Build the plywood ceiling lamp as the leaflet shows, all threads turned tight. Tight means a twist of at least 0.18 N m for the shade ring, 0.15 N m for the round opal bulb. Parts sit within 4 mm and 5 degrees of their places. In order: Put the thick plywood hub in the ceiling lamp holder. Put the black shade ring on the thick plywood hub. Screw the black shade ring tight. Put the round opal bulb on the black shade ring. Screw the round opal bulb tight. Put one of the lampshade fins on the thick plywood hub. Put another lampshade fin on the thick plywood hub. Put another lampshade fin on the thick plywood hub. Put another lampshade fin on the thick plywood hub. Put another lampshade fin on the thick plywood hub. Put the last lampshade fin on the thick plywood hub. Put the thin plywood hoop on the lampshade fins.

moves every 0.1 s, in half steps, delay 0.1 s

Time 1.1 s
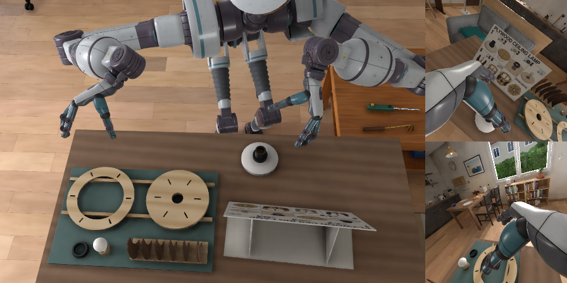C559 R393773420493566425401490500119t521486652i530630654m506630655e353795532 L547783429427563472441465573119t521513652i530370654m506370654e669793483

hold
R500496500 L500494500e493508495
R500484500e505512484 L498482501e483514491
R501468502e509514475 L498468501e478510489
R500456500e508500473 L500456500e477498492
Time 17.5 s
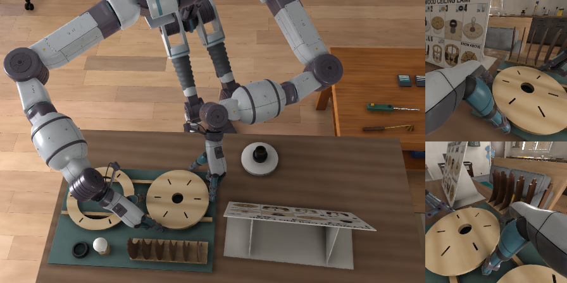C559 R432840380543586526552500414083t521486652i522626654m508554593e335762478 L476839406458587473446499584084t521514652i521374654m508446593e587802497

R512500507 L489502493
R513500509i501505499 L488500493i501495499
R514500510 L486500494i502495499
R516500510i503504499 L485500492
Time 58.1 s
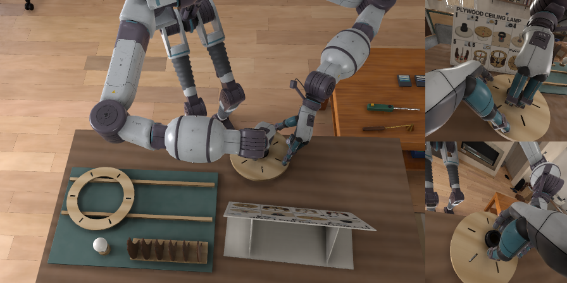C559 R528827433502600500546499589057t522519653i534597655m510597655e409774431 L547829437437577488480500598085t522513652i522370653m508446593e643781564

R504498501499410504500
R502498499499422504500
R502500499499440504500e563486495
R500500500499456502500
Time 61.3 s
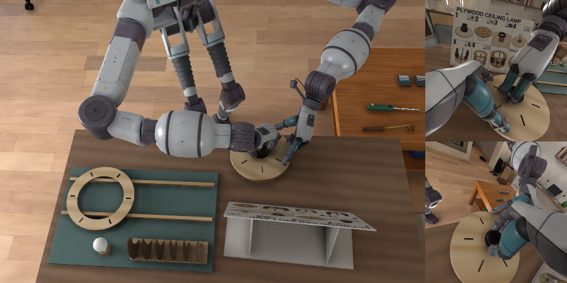C559 R528828433499600500589501546042t521527653i533588655m508590655e396769434 L547828438437577488480500598085t522513652i522370653m508446593e643781564

R499502502499572498500t501514497
R499500502499570498500i499494499m500491498e465512515
R499500502499572498500e479558519
R499500502498574499500e493576519
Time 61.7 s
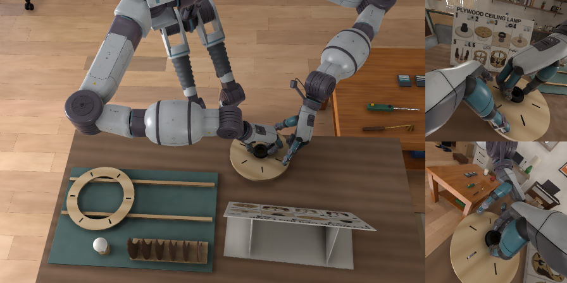C559 R528828434499600501600501501042t521527653i533588655m508590655e390768436 L547828438437577488480500598085t522513652i522370653m508446593e643781564

R501502502498578499500
R501502502498584501500t503513498
R501500502498586501500
R502500501498584501500
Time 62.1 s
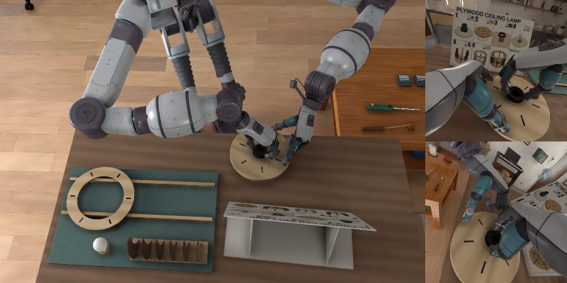C559 R528828434500600501580500439042t521527653i533589655m508590655e393782438 L547828438437577488480500598085t522513652i522370653m508446593e643781564

R502500501498576501500e569526487
R502500501499560502500t501513498e564506483
R502500501499544502500m501492497e552496484
R502500501499524502500t501512498
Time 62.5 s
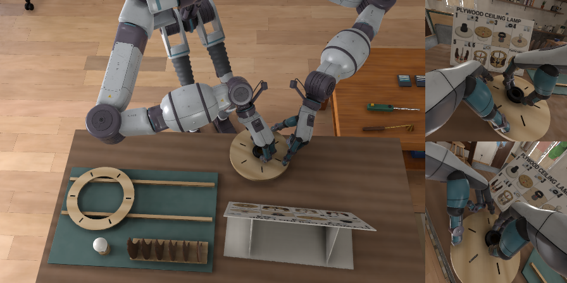C559 R528828434501600501544500410042t521526653i533588655m508590655e403785436 L547828437437577488480500598085t522513652i522370653m508446593e643781564

Rt502512498
R501498502
hold
hold
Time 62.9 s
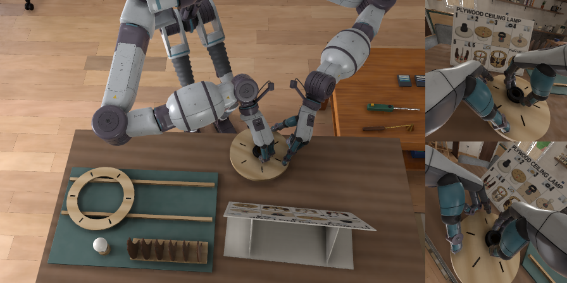C559 R528828434500600500534500406042t520526653i533588655m509590655e407785435 L547828437437577488480500598085t522513652i522370653m508446593e643781564

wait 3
Rt502508499i500497499m500495498
Rt500502500i500499500m500499500
Rt500499500i500501500m500501500
hold
Rt500499500i500501500m500501500
Rt500499500m500501500
Rt500496500i500504500m500504500
Rt501494500i500507500m500506500
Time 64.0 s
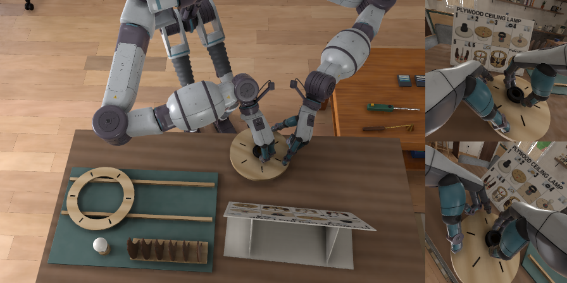C559 R529828434500600500534500406047t520524653i534590655m509592655e407785435 L547828437437577488480500598085t522513652i522370653m508446593e643781564

Rt501495500m500505499
Rt501498500
Ri500501500
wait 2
R500498500
hold
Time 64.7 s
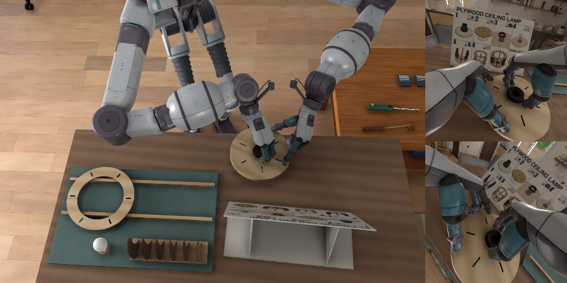C559 R528828434500600500534500406057t521519653i534597655m509597654e407785435 L547828437437577488480500598085t522513652i522370653m508446593e643781564

R500496500
R500498500500494500500
R500498500500478500500
R498500501500458500500e454482506
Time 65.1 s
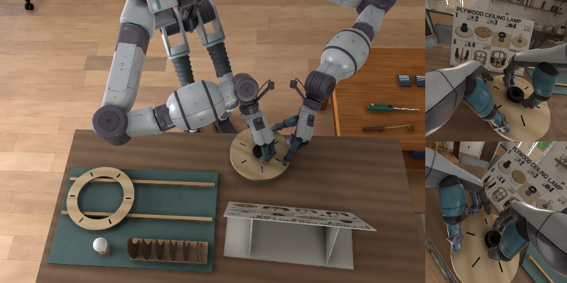C559 R529827434500600500536500407057t521519653i534597655m509597654e406785435 L547828437437577488480500598085t522513652i522370653m508446593e643781564

R498500501500434500500
R498500499502418499500
R498500499501414498500e438466515
R499500496501416498500
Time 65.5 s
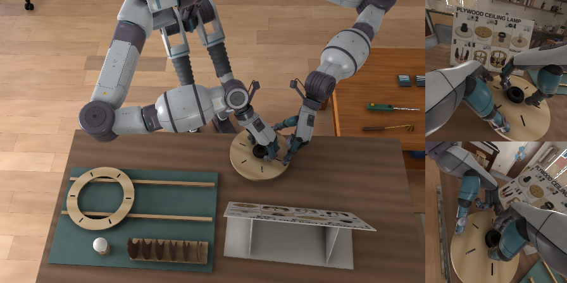C559 R528827434498600500573501431057t521519653i534597655m509597654e395780437 L547828438437577488480500598085t522513652i522370653m508446593e643781564

R499498496501420498500
R499500498503426497500e485466498
R499498498504428499500
R499498498502428499500
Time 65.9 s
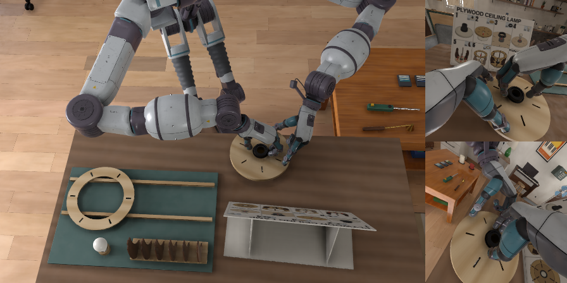C559 R528827434499600499600501490057t521519653i534597655m509597654e389771437 L547829437437577488480500598085t522513652i522370653m508446593e643781564

R501500498502428499500
R501500498502426499500e540500486
R501500498502422501500e553496482
R501500498502416501500
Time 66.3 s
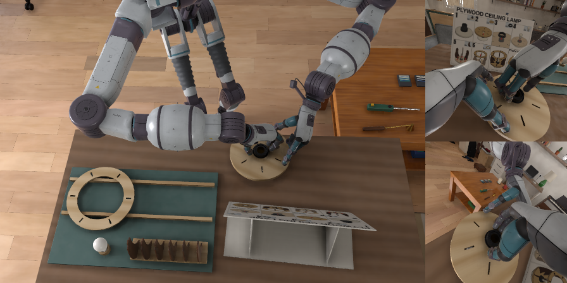C559 R528827434500600499590500543057t521519653i534597655m509597654e397771434 L547828437437577488480500598085t522513652i522370653m508446593e643781564

R504500499502410501500e583508479
R504502499502406501500
R504498499501404502500e602496479
R502500499499406504500
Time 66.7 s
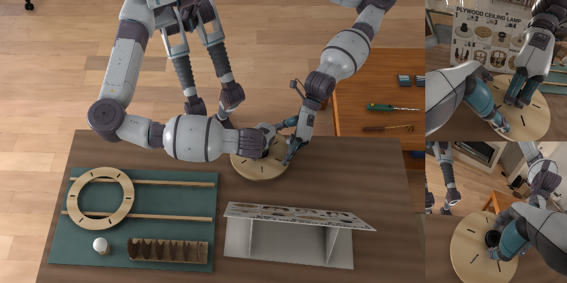C559 R528827433502600500544499590057t521519653i534597655m509597654e415773430 L547829437437577488480500598085t522513652i522370653m508446593e643781564

R502498499499412504500
R502500501499424504500e579486493
R502500499499442502500
R502500499499460502500
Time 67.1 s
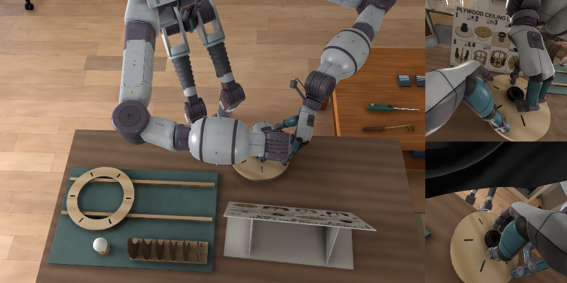C559 R528827433501600500490500599057t521519653i534597655m509597654e428772429 L547828437437577488480500598085t522513652i522370653m508446593e643781564

R500500500499480504500
hold
hold
hold
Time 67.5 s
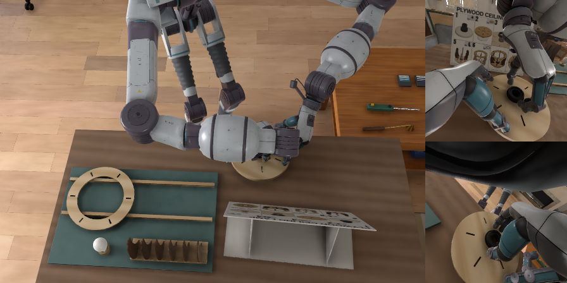C559 R528827433500600500472500596057t521519653i534597655m509597654e433771428 L547828437437577488480500598085t522513652i522370653m508446593e643781564

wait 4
R502502501t500502500i500498500m500499500
R502504501t500505500i500495500m500495500
Rt500505500i500494500m500492500
R500502500t500505500i500494500m500495500
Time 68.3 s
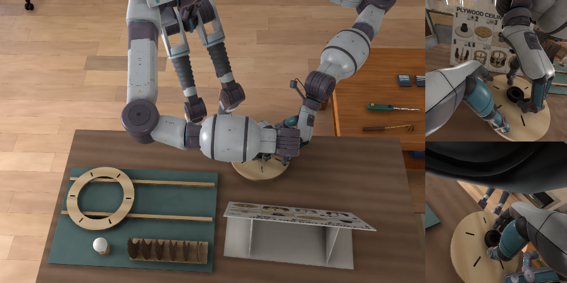C559 R528828433500600500472500596054t521521653i534595655m509596654e434771428 L547828437437577488480500598085t522513652i522370653m508446593e643781564

R500502500t500504500i500494500m500495500
Rt500504500i500499500m499500500
Rt500499500i500498500m500499500
R499502498499504498500t501509498i499494498m500495498
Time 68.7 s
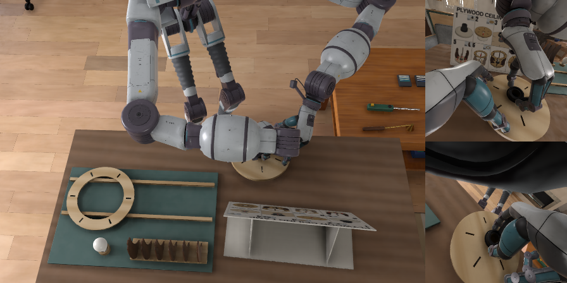C559 R528828433500600500472500596045t521525653i534591655m509591655e434771428 L547828438437577488480500598085t522513652i522370653m508446593e643781564

R500502500499518498500t502519496i499488498m500490497
R500502500500538500500t502525494i498486497m500488496e467504502
R498502499500562500500t502523495
R498502499500580500500m500488497e421510507
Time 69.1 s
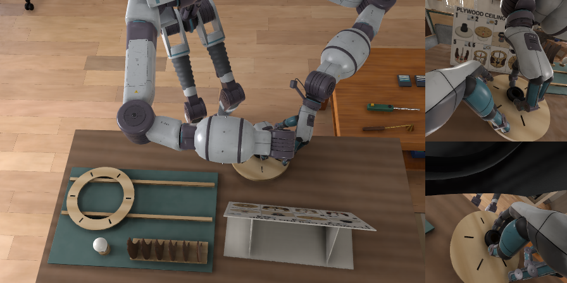C559 R529828433500600500492500600042t521527653i534589655m509590654e430772429 L547828437437577488480500598085t522513652i522370653m508446593e643781564

R498502501501590498500t502521495
R498502501501596498500t502520496i499489498e398502514
R496502501499598498500t502519496m499490497
R496502501499596498500t502518496i499490498
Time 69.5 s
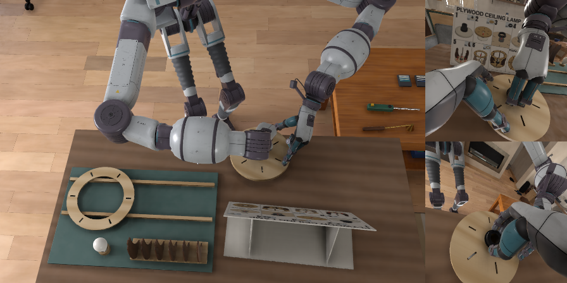C559 R528828433499600500556501583042t521527653i534589655m509590654e413773431 L547829437437577488480500598085t522513652i522370653m508446593e643781564

R498502501499590496500t502517496i498491498m500491497e417490521
R499502502499584496500t502516497
R499502502499578498500m500492498e442478516
R499502502501574498500i499492498e458496515
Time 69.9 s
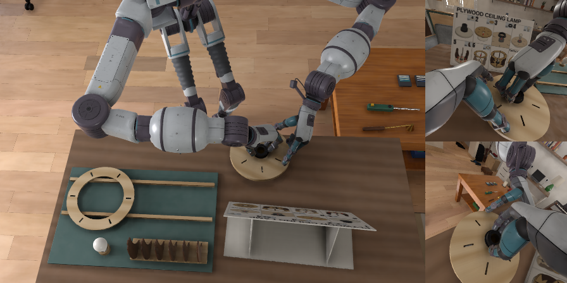C559 R528828433499600500597501525042t520526653i534588655m509590654e393769435 L547828438437577488480500598085t522513652i522370653m508446593e643781564

R499502504499572498500t503516497e466536519
R499502504499574498500e482580524
R501502502499578498500e498582521
R501502502498582499500
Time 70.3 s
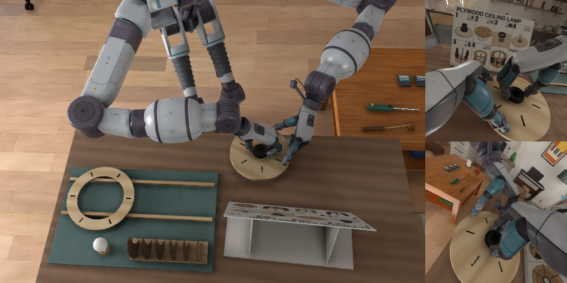C559 R528828434500600501597500478042t520526653i534588654m509590654e389777438 L547829437437577488480500598085t522513652i522370653m508446593e643781564

R501502502498586501500
R503500503498586501500
R503500503498582501500e565532488
R503500503498572501500e566516484
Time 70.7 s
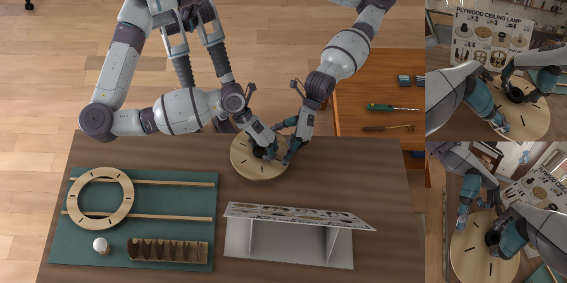C559 R528828434501600501566500425042t521526653i534589654m509590655e395787439 L547828437437577488480500598085t522513652i522370653m508446593e643781564

R502500501498556501500e558502484
R502500501499538502500
R502500501499518502500
hold
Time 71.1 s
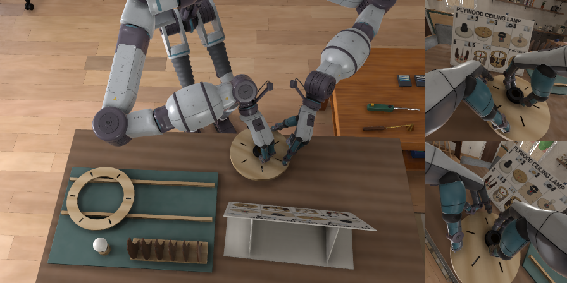C559 R529828434501600500534500406042t521526653i534589654m509590655e407790437 L547828437437577488480500598085t522513652i522370653m508446593e643781564

hold
R500500500
hold
Rt503517497i498491499m500491497
Rt503515498i499492499m500492498
Rt501507499i499496499m500496499
R500498500t499500500i500500499m500501500
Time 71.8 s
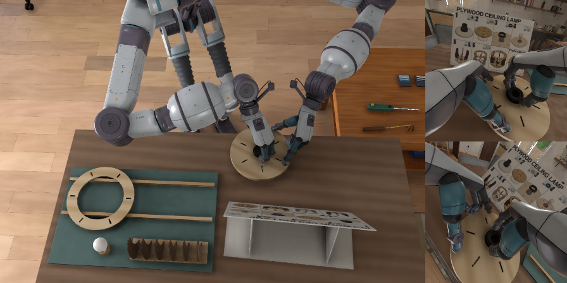C559 R529828434500600500534500406043t521526653i534589655m509590655e407790436 L547828437437577488480500598085t522513652i522370653m508446593e643781564

Rt500499500i500501500
hold
Rt500499500i500501500m500501500
R500500500t500498500i500502500m500502500
Rt500494500i500506500m500506500
hold
Rt501496500
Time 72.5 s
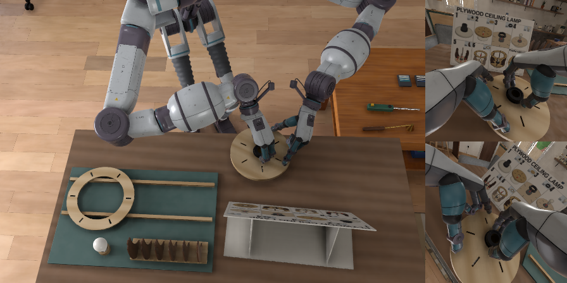C559 R529828434500600500534500406053t520521653i534594655m509594655e407790436 L547828437437577488480500598085t522513652i522370653m508446593e643781564

Rt501499500
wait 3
R500498500
hold
R500496500
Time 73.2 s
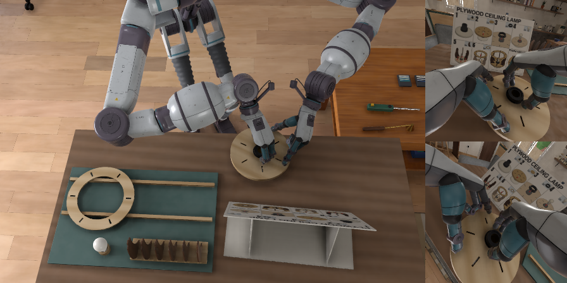C559 R529828434500600500534500406057t521519653i534596655m509597655e407790436 L547828437437577488480500598085t522513652i522370653m508446593e643781564

R500498500500488500500
R500500500500468500500
R498500501500444500500e442474507
R498500499500424500500
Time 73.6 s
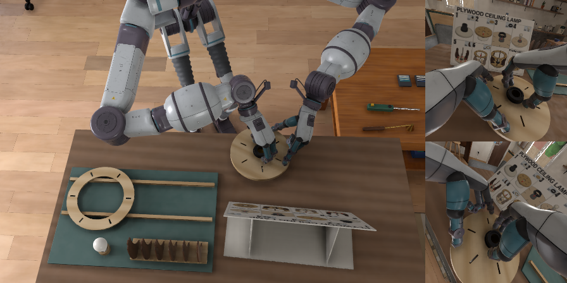C559 R529828434500600500549500413057t521519653i534596655m509597655e404789437 L547828437437577488480500598085t522513652i522370653m508446593e643781564

R498498499502416499500
R498500499501416498500e440464510
R499498496501418498500
R499500496503422497500
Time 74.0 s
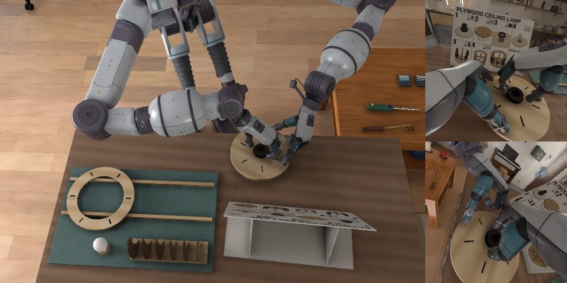C559 R528828434499600499590501457057t521519653i534596655m509597655e392781438 L547829437437577488480500598085t522513652i522370653m508446593e643781564

R499500498503424497500e493468496
R499500498502426499500
R501498498502426499500
R501500498502424499500
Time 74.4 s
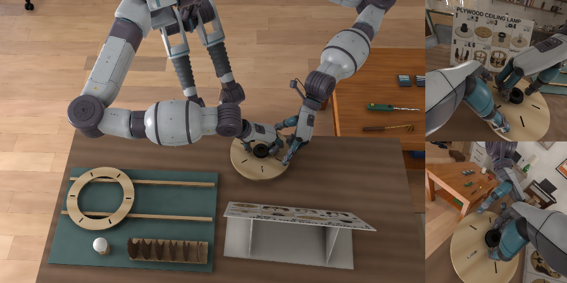C559 R528828434500600499599501511057t521519653i534596655m509597655e390775438 L547828437437577488480500598085t522513652i522370653m508446593e643781564

R501500496502420501500
R501500498502414501500
R502500499502408501500e581504477
R502500499501406502500
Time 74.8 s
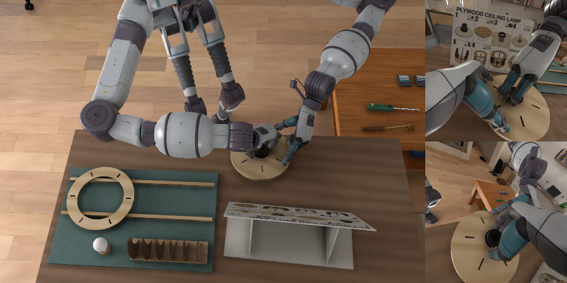C559 R528828433501600499575500566057t521519653i534596655m509597655e400778435 L547828437437577488480500598085t522513652i522370653m508446593e643781564

R504498499501404502500
R504500499501404504500e605482481
R504500499499412504500e595466482
R504498499499422504500
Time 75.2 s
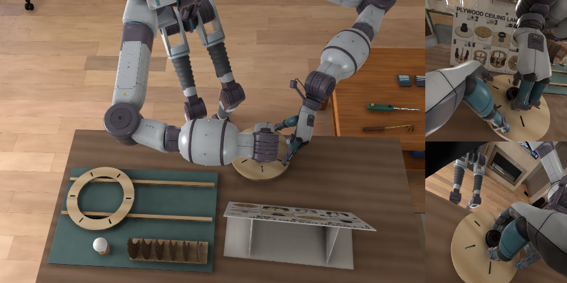C559 R528828433502600500514500599057t521519653i534596655m509597655e419777430 L547828437437577488480500598085t522513652i522370653m508446593e643781564

R502500501499438504500
R500498500499456502500
R500500500499478502500
R500500500499492502500
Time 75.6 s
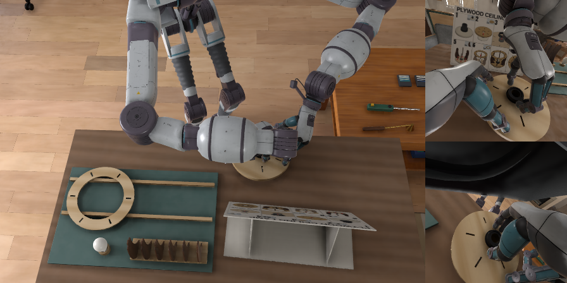C559 R528828433501600500474500597057t521519653i534596655m509597655e432774429 L547828437437577488480500598085t522513652i522370653m508446593e643781564

hold
hold
hold
hold
hold
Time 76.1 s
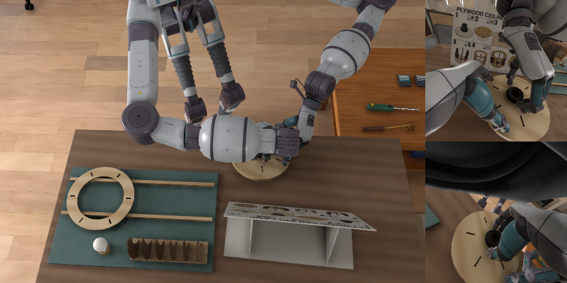C559 R528828433500600500473500596057t521519653i534596655m509597655e434774429 L547828437437577488480500598085t522513652i522370653m508446593e643781564

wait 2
Rt500504500i500496500m500496500
Rt500506500i500495500m500495500
R500502500i500495500m500495500
Rt500504500i500495500m500495500
Rt500504500i500495500m500499500
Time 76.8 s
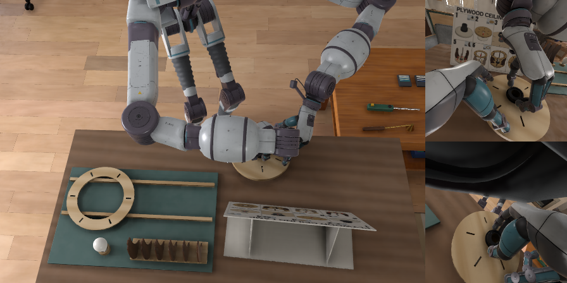C559 R528828433500600500473500596047t521524653i534591655m509592655e434774429 L547828438437577488480500598085t522513652i522370653m508446593e643781564

R499500498t500504500i500499500
R499500498t500499500i499499500m500499500
Rt501509498i499494499m500493498
Rt501518496i499488498m500489497
Rt502524494i499486497m500487496
Rt502521495i499488497
R499502498i498488497
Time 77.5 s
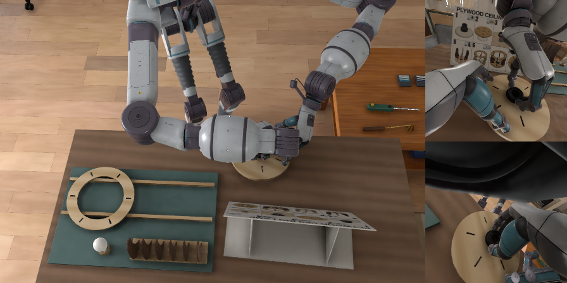C559 R528828433500600500473500596041t522528653i534588655m509590654e433774429 L547828438437577488480500598085t522513652i522370653m508446593e643781564

Rt501519496i498489498
R500502500t501518496m500489497
Rt501517496i499490498
Rt501516497m500490498
R499504498500510500500i499491498e494498500
R499504498500528500500t501515497e475500501
R499504498502552499500t501514497m500491497
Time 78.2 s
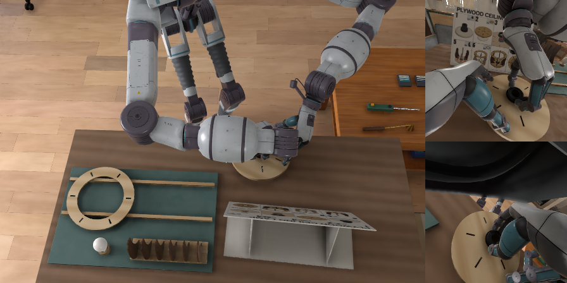C559 R528828433500600499478501598041t522528653i534588655m509590655e433773429 L547828438437577488480500598085t522513652i522370653m508446593e643781564

R499504498502572499500i498492499m500492498e431512506
R498504499500586500500t501513498
R498504499499594498500e402508513
R498504499501596498500
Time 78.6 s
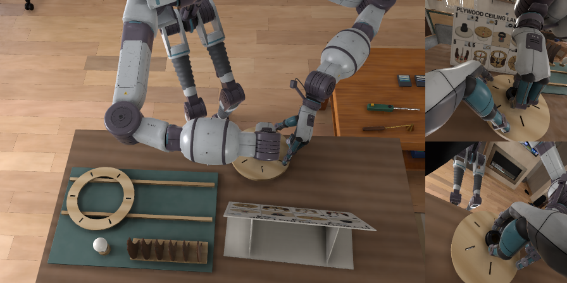C559 R528828434499600499532501595042t522527653i534589655m509590654e420775430 L547828438437577488480500598085t522513652i522370653m508446593e643781564

R498504499501598498500e400498520
R498504499501594496500i499492498
R498504499499586496500t500513498
R498504499499582498500t500512498i499493498m499493498e434486518
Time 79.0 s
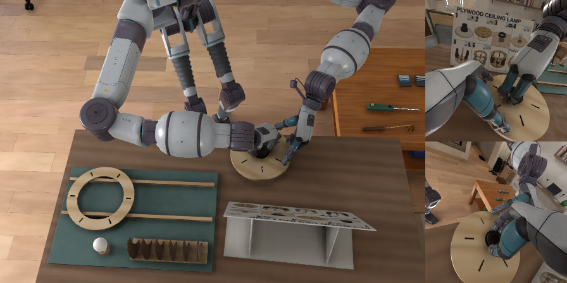C559 R528828434499600500589501545042t522527653i534588655m509590655e397774435 L547828438437577488480500598085t522513652i522370653m508446593e643781564

R498504499499578498500
R498504501501576496500e460522520
R498504501499574496500e471546521
R498504499499576498500t501514497i499493499m500492498
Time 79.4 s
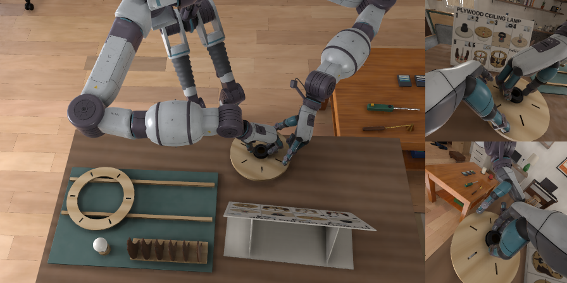C559 R528828434499600501600501497042t521527653i534588654m508590654e390774437 L547828438437577488480500598085t522513652i522370653m508446593e643781564

R500504500499576498500t501515497i499492499
R500504500498580499500
R500502500498584499500
R500502500498584501500t501514497
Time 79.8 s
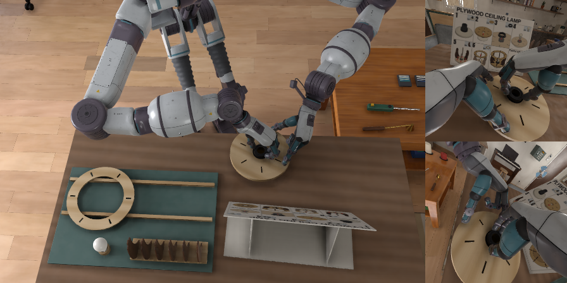C559 R528828434500600501582500443042t521528653i534589655m509590655e391781438 L547828438437577488480500598085t522513652i522370653m508446593e643781564

R500504500498580501500e565530488
R500502500498566501500t501513498
R501502502498550501500
R501502502499530502500t501513498m500492498
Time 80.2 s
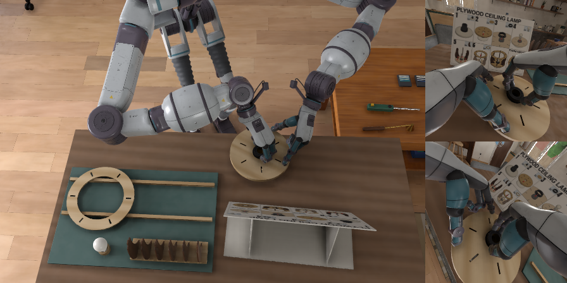C559 R529828434501600501539500408042t521527653i534588655m509590655e405789437 L547828437437577488480500598085t522513652i522370653m508446593e643781564

R501502502499512502500t501512498i499493498
hold
R498502501
Rt502513498
hold
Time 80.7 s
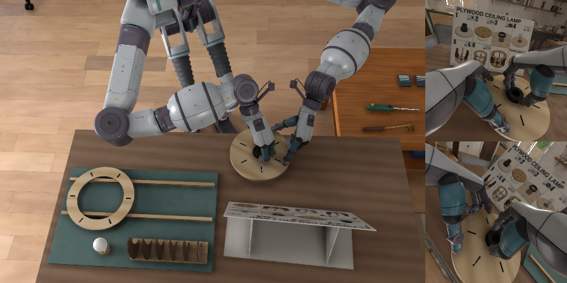C559 R529828434500600500534500406042t521527653i534588654m509590655e407789436 L547828437437577488480500598085t522513652i522370653m508446593e643781564

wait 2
Rt501512498i499493499m500493498
Rt500505499i499497499m500497499
Rt500499500i500501500m500501500
hold
R500500500t500499500
Rt500499500i500501500m500501500
Rt500498500i500502500m500502500
Rt500493500i500506500m500506500
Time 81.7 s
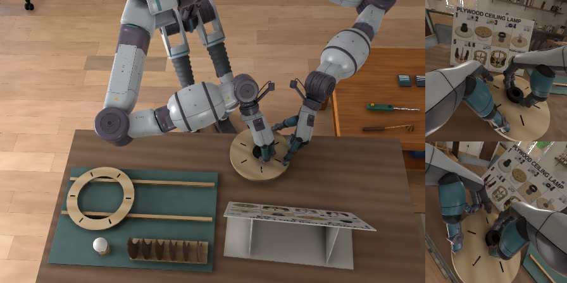C559 R529828434500600500534500406046t521525653i534591655m509593655e407789436 L547828437437577488480500598085t522513652i522370653m508446593e643781564

Rt500493500i499506500
Rt500495500m500503500
Rt500499500
Rm500499500
hold
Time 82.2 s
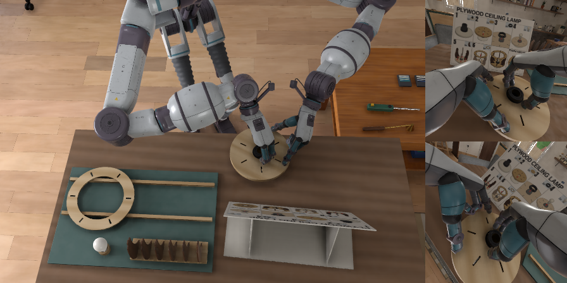C559 R529828434500600500534500406057t521519653i533597655m509597655e407789436 L547828437437577488480500598085t522513652i522370653m508446593e643781564

hold
R500498500
hold
R500496500
R500498500500484500500
R500500500500464500500e461482503
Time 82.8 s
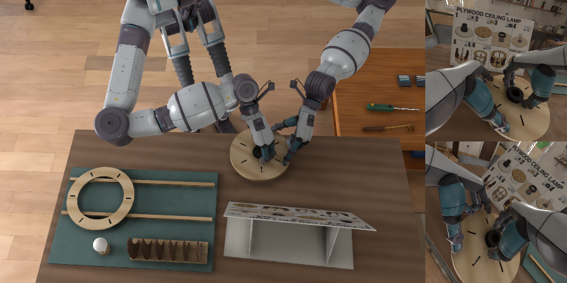C559 R529828434500600500535500406057t521519653i533597655m509597655e407789436 L547828437437577488480500598085t522513652i522370653m508446593e643781564

R498500499500442500500
R498498501500424500500
R498500501501416498500e431466513
R498500499501416498500
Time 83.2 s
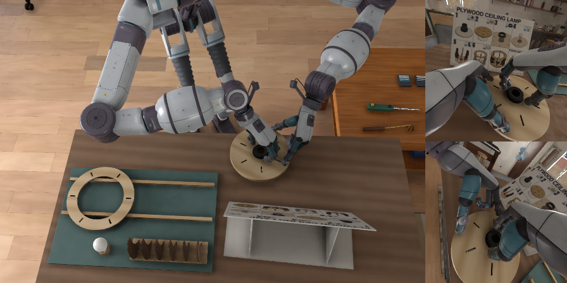C559 R528828434499600499574501432057t521519653i533597655m509597655e397785437 L547828437437577488480500598085t522513652i522370653m508446593e643781564

R497500497501418498500
R499498496503422497500e479466500
R499500498504426499500e496464493
R501498498502426499500
